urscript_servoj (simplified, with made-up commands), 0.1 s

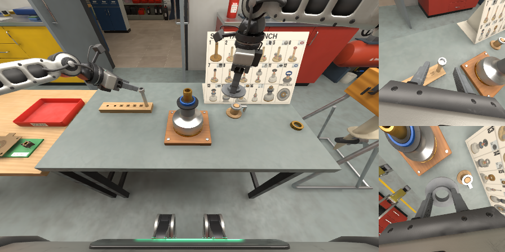R joints 110 31 -106 83 -72 88 -21, 503 -155 227, 0 0 -100, 94 -34 0, 44. L joints 89 59 -98 87 -73 35 -23, 599 254 166, 57 -48 -67, -65 -76 0, 58. Torso joints 381. Base. Head 0 50. Camera 117 0 470, 64 0 -77, 0 -100 0
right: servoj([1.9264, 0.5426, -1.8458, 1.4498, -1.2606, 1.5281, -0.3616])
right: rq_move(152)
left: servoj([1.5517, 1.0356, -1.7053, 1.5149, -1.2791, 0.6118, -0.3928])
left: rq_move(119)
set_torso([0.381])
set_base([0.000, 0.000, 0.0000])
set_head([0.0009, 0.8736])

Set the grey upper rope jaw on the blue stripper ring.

right: servoj([1.9526, 0.4106, -1.8282, 1.3812, -1.2099, 1.5449, -0.3004])
right: rq_move(175)
left: servoj([1.5510, 1.0364, -1.7047, 1.5151, -1.2776, 0.6114, -0.3945])
set_base([0.000, 0.000, 0.0004])
